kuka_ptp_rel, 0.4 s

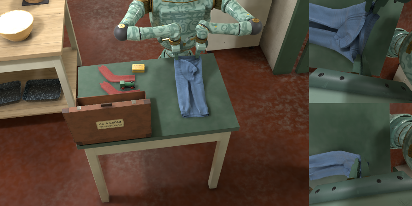R joints 105 30 -92 126 -119 99 156, 375 -61 132, 0 10 -100, -100 1 0, 7. L joints 100 31 -87 127 123 -105 39, 372 65 132, 0 -10 -99, -100 1 0, 3. Torso joints 252. Base. Camera 1894 -287 1542, -64 4 -77, 8 100 -2

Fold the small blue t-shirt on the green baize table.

R: PTP_REL {A1 5.10, A2 0.11, A3 2.78, A4 -1.27, A5 5.69, A6 2.56, A7 -2.36}
R: GRIP(7.6)
L: PTP_REL {A1 5.42, A2 -0.31, A3 2.76, A4 -1.41, A5 8.25, A6 -2.50, A7 0.61}
L: GRIP(1.4)
